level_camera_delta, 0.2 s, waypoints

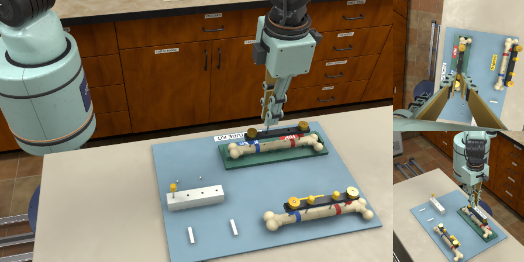R 187 621 675, 2 100 3, 21 2 -98, 12. Base. Camera 775, 1 71 70, 100 -1 0

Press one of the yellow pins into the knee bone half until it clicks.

R499505500500500500488 B500500500
